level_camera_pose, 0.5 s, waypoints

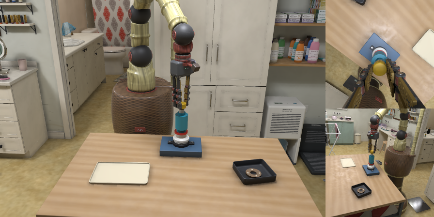R 76 455 1157, 0 100 0, -79 0 -61, 34. Base. Camera 1545, 0 39 92, 100 1 0
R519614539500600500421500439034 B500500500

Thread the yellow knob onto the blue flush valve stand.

R519614539500600500421500439045
